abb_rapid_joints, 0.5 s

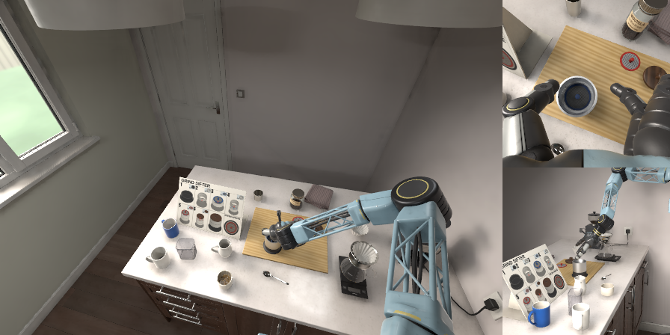R joints 24 82 48 116 26 -54 21, 724 217 155, 63 16 -76, 28 -96 2, 94, tips 0 -62 176, 30 124 158, 0 56 178, -30 124 157. Torso joints 900. Base. Camera 24 220 1152, 76 15 -64, 19 -98 0
MoveAbsJ [24.0,81.7,48.5,115.9,26.1,-53.5,20.5], vmax, fine, tool0;
g_MoveTo 94.5;
Set_thumb [0.0,-61.7,176.3];
Set_index [30.3,124.1,157.6];
Set_middle [0.0,56.0,178.2];
Set_ring [-30.3,124.4,157.2];
Set_torso [900.0];
Set_base [0.0,0.0,0.0];

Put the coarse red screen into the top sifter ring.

MoveAbsJ [16.8,71.0,36.7,101.4,57.9,-26.7,-5.9], vmax, fine, tool0;
g_MoveTo 61.0;
Set_thumb [0.0,-47.7,176.3];
Set_index [30.3,124.3,157.5];
Set_middle [0.0,33.8,178.3];
Set_ring [-30.3,124.5,157.0];
Set_torso [898.6];
